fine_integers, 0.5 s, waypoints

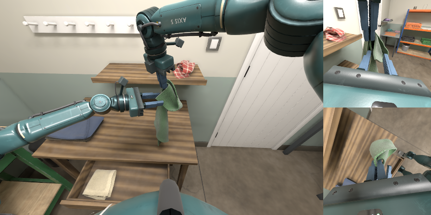R 537 20 1199, 14 -17 -98, -76 -65 1, 4. L 505 37 1150, 39 -91 -14, -91 -36 -19, 35. Base. Head 3 40. Camera 114 5 1436, 76 4 -64, 5 -100 0
53667,1978,119857,27501,-12662,2979,382,50512,3710,114956,15484,-12566,15365,3471,0,0,0,517,6997

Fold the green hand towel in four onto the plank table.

53728,1956,119790,27493,-12692,2985,46,50460,3770,114996,15482,-12564,15381,0,-43,-6,-2,519,7004
